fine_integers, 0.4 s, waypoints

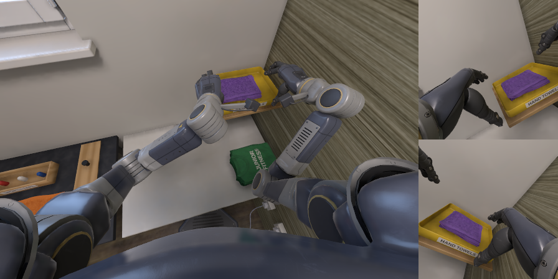R 506 -274 1289, 48 12 -87, 87 9 49, 96, tips 15 -13 123, 21 101 126, 4 106 125, -13 107 122, -28 104 102. L 487 -78 1290, 49 -22 -84, -87 -6 -49, 96, tips 15 12 123, 21 -106 124, 4 -106 126, -13 -107 122, -29 -105 102. Base. Head -6 60. Camera 100 -8 1664, 49 -5 -87, -11 -99 0
50563,-27433,128947,18479,20848,6102,9600,1467,-1271,12281,2077,10128,12560,374,10641,12535,-1252,10656,12195,-2787,10403,10240,48729,-7833,128953,-20092,20062,-7800,9600,1504,1215,12301,2118,-10574,12414,414,-10621,12561,-1280,-10690,12164,-2853,-10476,10201,0,0,0,-1060,10476

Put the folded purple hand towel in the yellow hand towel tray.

47654,-26439,129291,18491,20690,6150,9570,1472,-1271,12290,2083,10544,12456,376,10635,12552,-1245,10651,12199,-2758,10342,10251,46356,-5699,129261,-19969,20014,-7776,9600,1507,1140,12284,2111,-10555,12402,421,-10642,12565,-1293,-10684,12135,-2832,-10423,10225,-15,-1,0,-1060,10477
